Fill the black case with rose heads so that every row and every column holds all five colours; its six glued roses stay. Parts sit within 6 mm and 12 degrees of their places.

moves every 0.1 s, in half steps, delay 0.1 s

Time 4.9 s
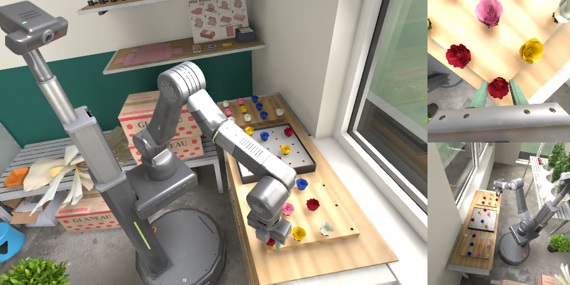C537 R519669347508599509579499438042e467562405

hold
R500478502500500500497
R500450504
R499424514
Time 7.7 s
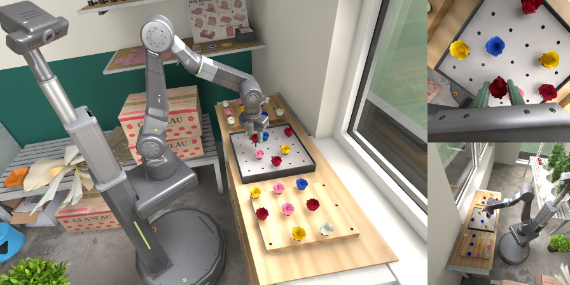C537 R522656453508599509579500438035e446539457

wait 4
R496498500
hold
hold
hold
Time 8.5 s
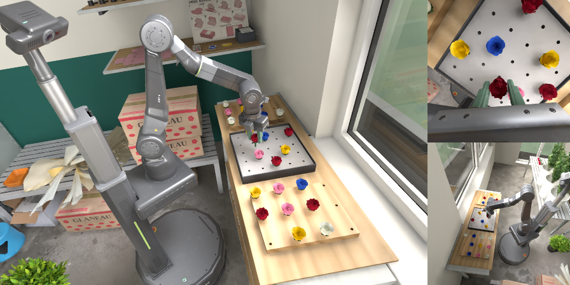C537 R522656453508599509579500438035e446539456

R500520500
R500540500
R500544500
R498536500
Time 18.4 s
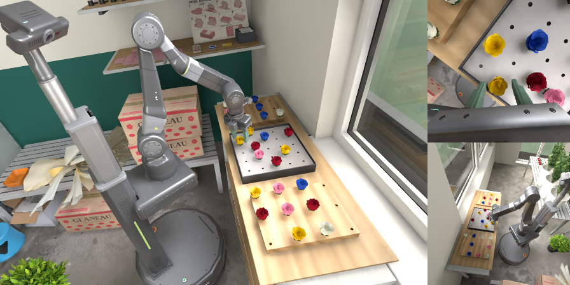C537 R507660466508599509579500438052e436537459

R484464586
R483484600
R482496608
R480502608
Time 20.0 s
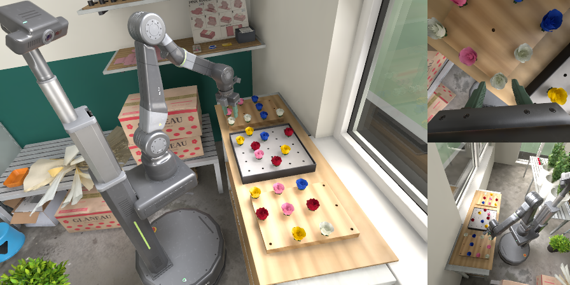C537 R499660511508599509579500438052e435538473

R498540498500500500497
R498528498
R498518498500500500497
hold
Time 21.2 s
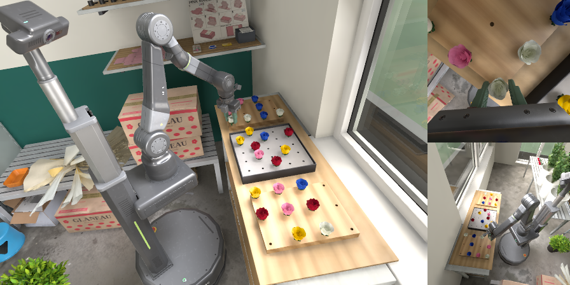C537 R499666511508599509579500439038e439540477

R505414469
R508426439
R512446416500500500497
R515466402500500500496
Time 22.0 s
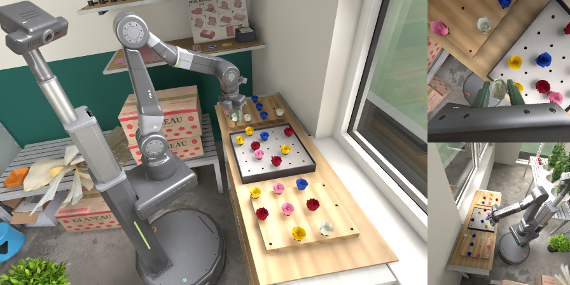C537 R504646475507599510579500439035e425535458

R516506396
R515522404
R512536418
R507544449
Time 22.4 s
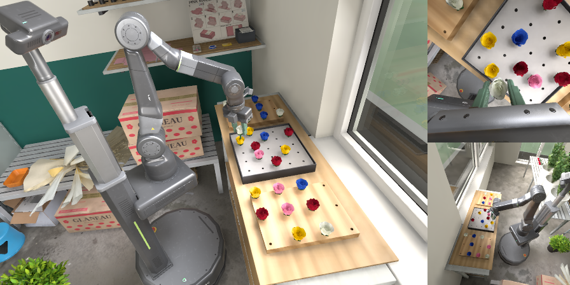C537 R507649457507599510579500439035e428535456

R504542476
R501526492
hold
hold
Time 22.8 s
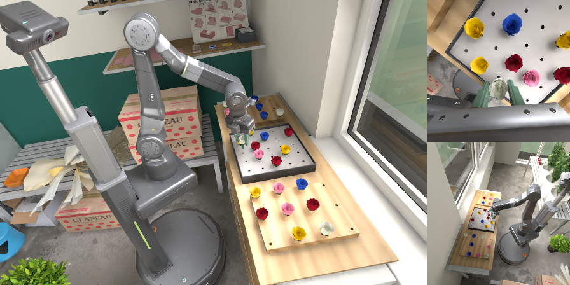C537 R508656451507599509579500439035e435536455

R498502502
R498520502
R498538502
R498542502
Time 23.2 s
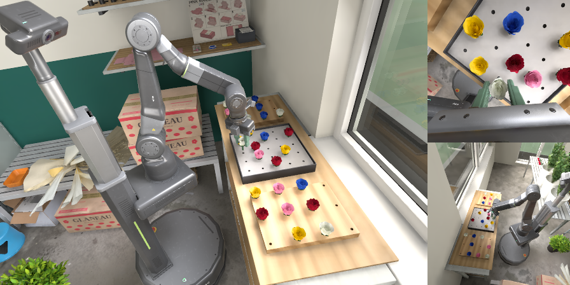C537 R508659451507599509579500439035e436537455

R498536502
R498526500
R498520500500500500517
hold
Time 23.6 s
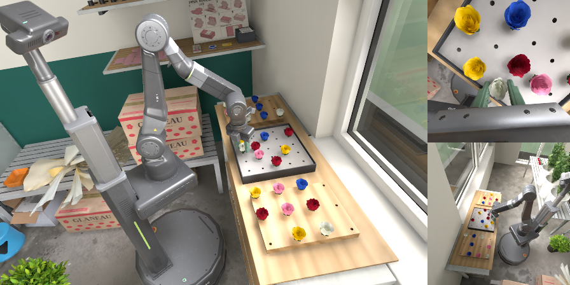C537 R508667452507599509579500439035e444539456

hold
hold
hold
hold
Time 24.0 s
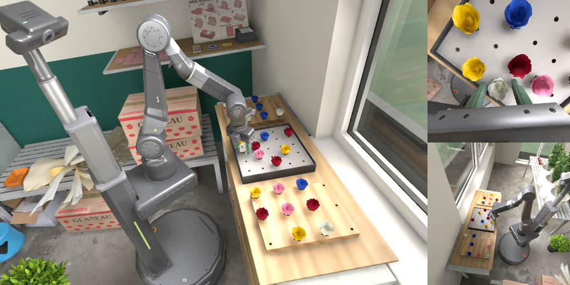C537 R508667452507599509579500439052e444539456

hold
hold
R500494500
R500466500
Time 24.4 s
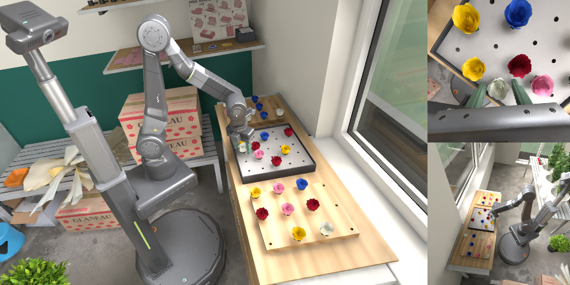C537 R508667452507599509579500439052e444539456

R497436506
R491430531
R490442561
R486464588
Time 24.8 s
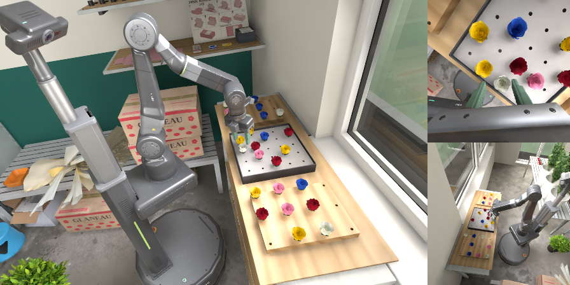C537 R507655456508599509579500439052e434536456

R483484602
R482496606
R484500608
R482500610
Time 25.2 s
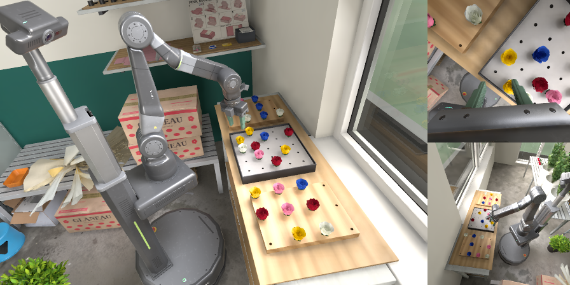C537 R504651478508599509579499439052e428535459

R482500608
R484500608
R484502608
R482502608
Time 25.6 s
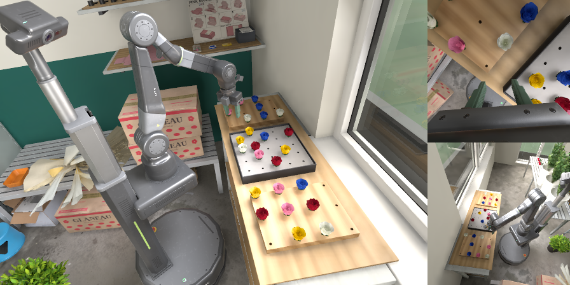C537 R501651502507599508579499439052e429536465

R482504608
R484508604
R487516594
R490526567
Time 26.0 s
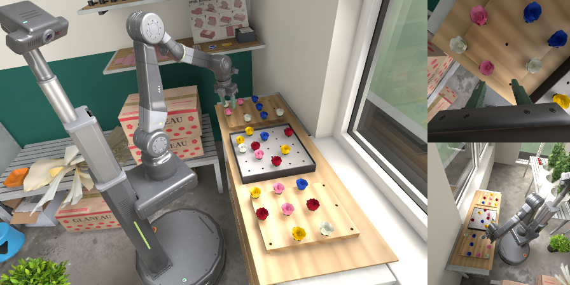C537 R497653528508599508579499439052e433539478

R494532539
R498520516
R498506504
hold
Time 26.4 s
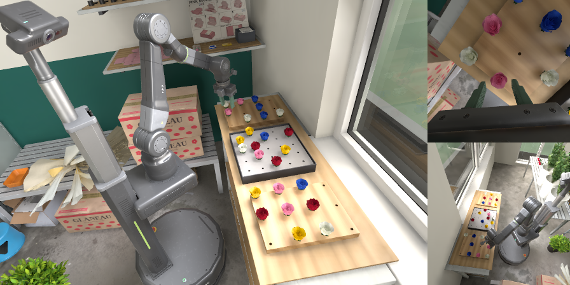C537 R496657533507599509579500439052e436541483

hold
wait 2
R500498496
hold
hold
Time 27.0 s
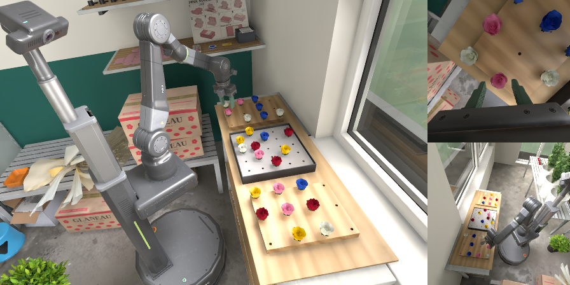C537 R496657533507599509579500439052e436541483

hold
R498524498500500500497
R498548498
R498550498
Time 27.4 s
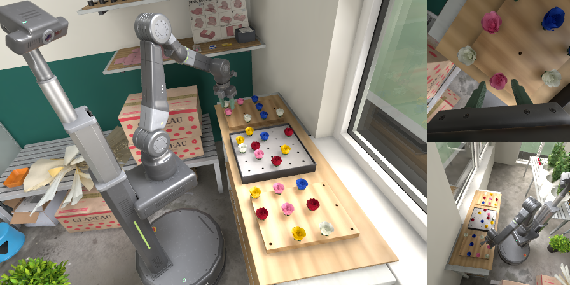C537 R496661533507599509579500439052e436541484

R498538498
R500526498500500500497
R500518498
R498508498500500500497
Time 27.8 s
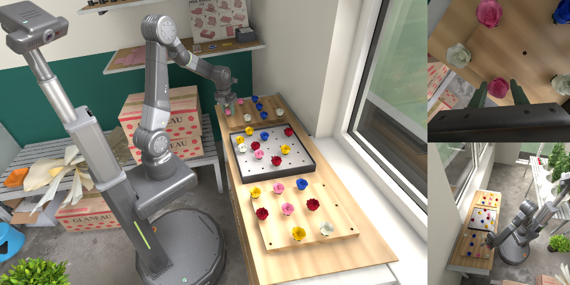C537 R496669533507599509579500439046e441544489

hold
R498498498502500498497
hold
R500498498500500500500
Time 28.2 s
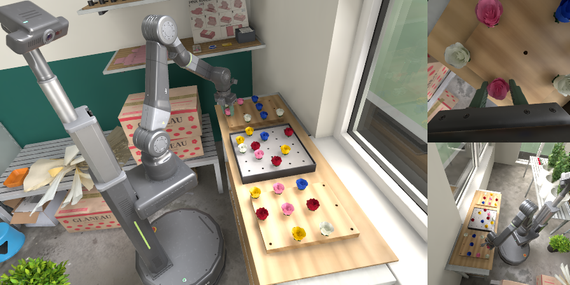C537 R496670533508599509579500439041e441544489

R500500498500500500497
R500496498500500500500
R498474498
R500448498500500500497
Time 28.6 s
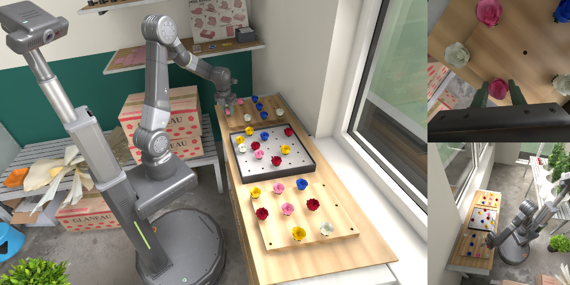C537 R496669533508599509579500439039e440544489

R507424487
R517412472
R536424450
R550446429500500500497
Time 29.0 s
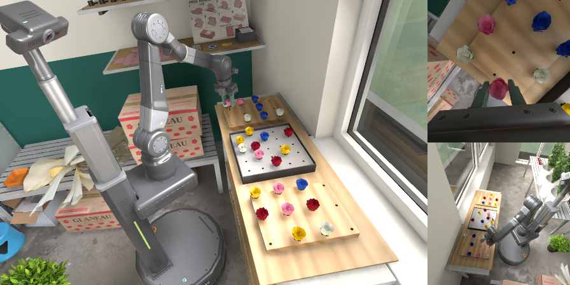C537 R499652529508599510579500439037e435540480

R559468418500500500496
R562482414500500500508
R564492412498500500508
R564498412
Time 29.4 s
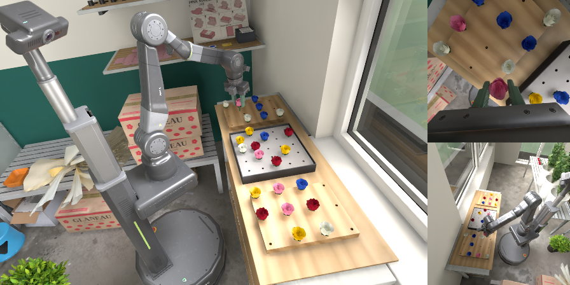C537 R514646508507599510579500439035e438539471

R564500410
R562504412
R557518418
R550534429
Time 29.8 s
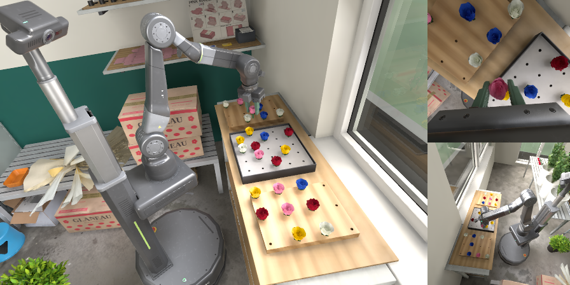C537 R526647491507599510579500439035e444540468

R534542453
R514540479
R501524494
R498508498
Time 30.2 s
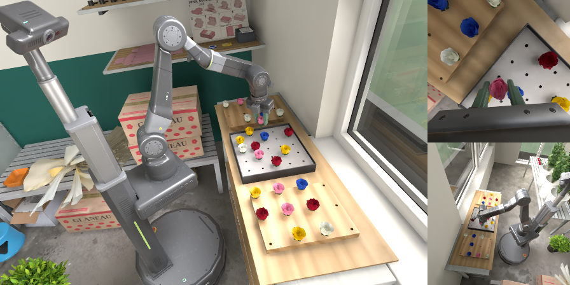C537 R532656483507599509579500439035e453543468

hold
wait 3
R496498502
hold
hold
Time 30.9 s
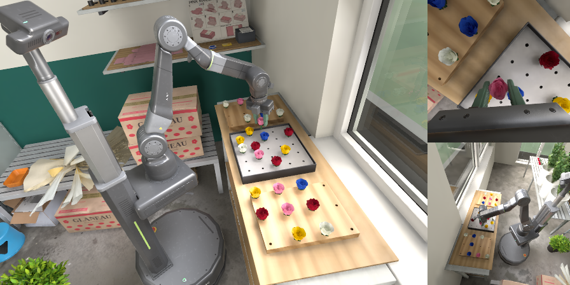C537 R532656483507599509579500439035e454543468

hold
R498518498
R498538498
R500542498
R498536498
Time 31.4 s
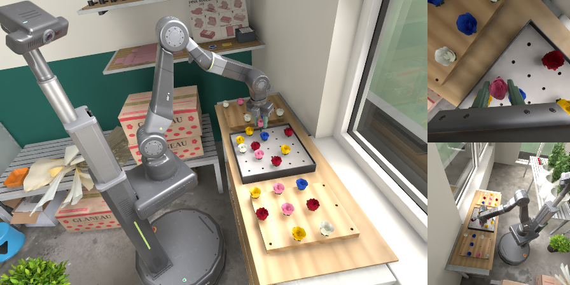C537 R532660483507599509579500439035e456544469

R498528498
R498518500500500500517
R498508500
hold
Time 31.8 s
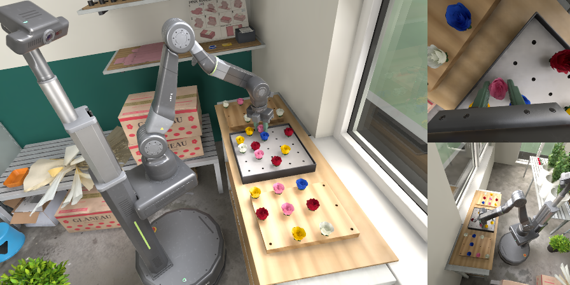C537 R533667482507599509579500439035e460546470

hold
hold
hold
hold
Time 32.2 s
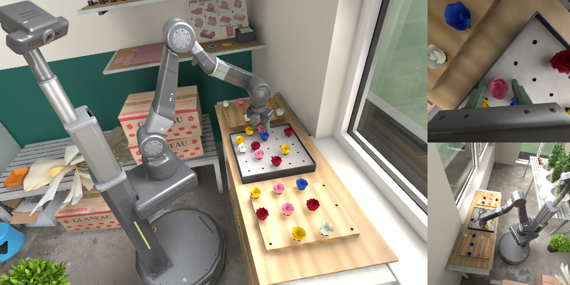C537 R532667482507599509579500439052e460547470

hold
R498494500
R498466500
R496438504
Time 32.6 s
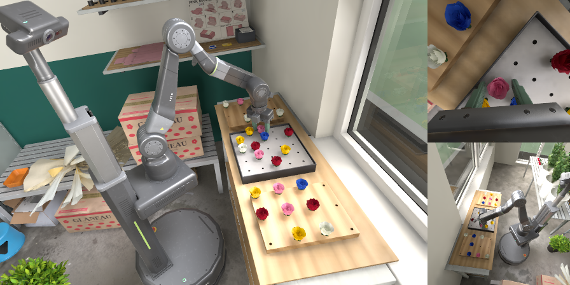C537 R532667482507599509579500439052e460546470

R490430525
R485440552
R479462578
R475482595
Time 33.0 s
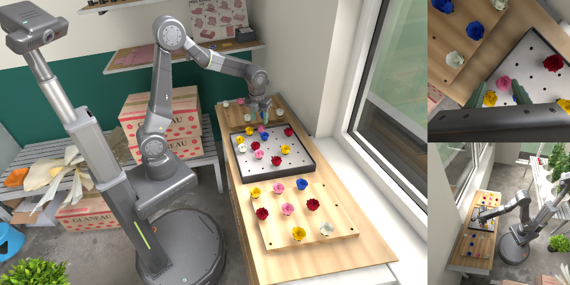C537 R530652490508599509579500439052e450542471

R473494601
R473498601
R473500601
R473500601
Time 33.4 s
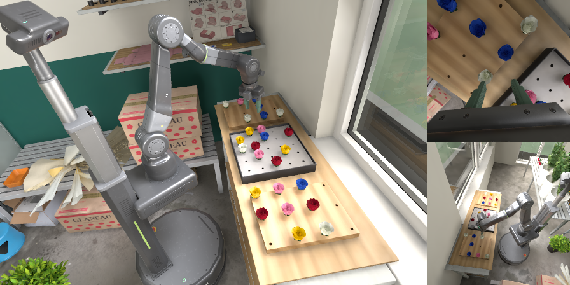C537 R526651510507599509579499439052e449543477

R475498601
R475500599
R473500599
R473500599
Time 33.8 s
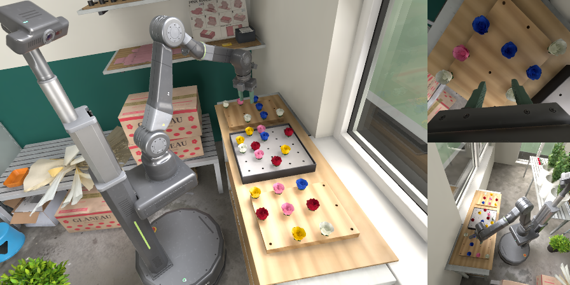C537 R520651532507599509579499439052e448546486

R475506595
R478514584
R483524560
R491528533
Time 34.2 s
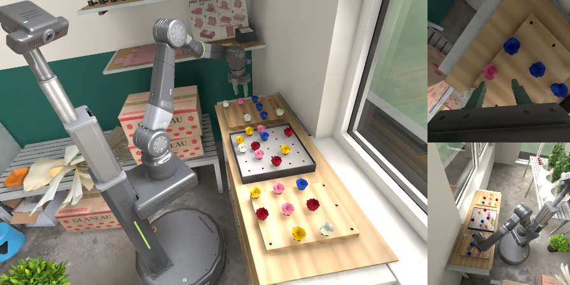C537 R515654555507599508579499439052e448551499

R495518513
hold
hold
hold
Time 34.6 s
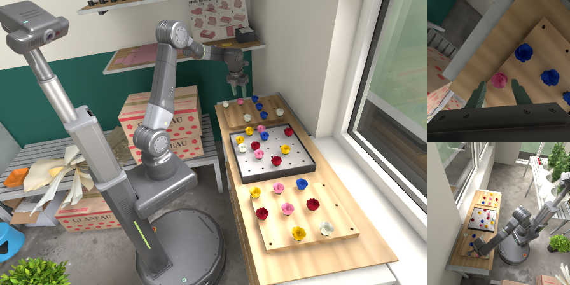C537 R514657558507599509579500439052e449552501

hold
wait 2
R502500496
hold
hold
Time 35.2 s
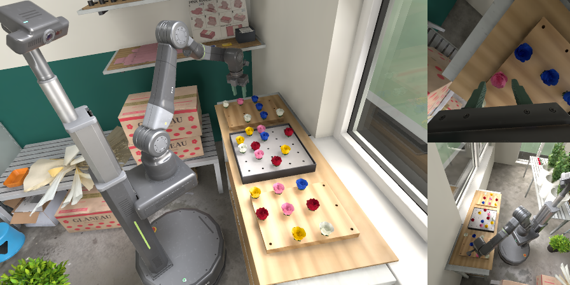C537 R514657558507599509579500439052e449552501

R498498498
hold
R498510498500500500497
R500536498
R500548498
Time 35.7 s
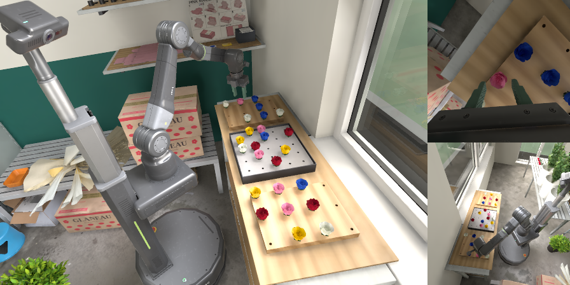C537 R514660558507599509579500439052e449553501

R500542498502500498497
R498532498
R498522498500500500497
R500512498
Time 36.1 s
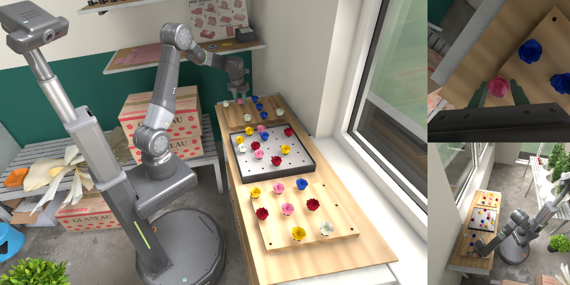C537 R514669558508599509579500439043e452556504

R500504498500500500497
hold
R498500498
R498500498500500500497
R498488498
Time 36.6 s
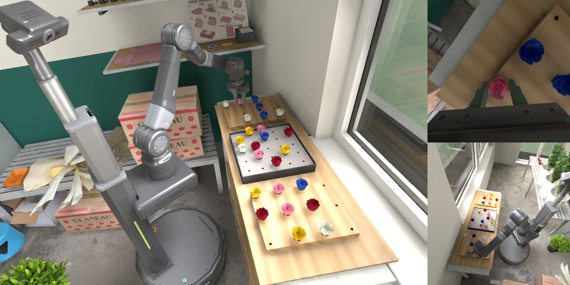C537 R514669558508599509579499439040e452556505

R500464498
R501436494500500500497
R506416481
R514418460
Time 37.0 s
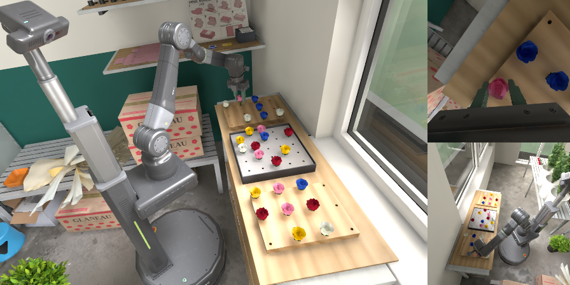C537 R514662557508599509579499439038e450554502

R524434433
R532454415500500500497
R535472406500500500496
R537486402500500500508
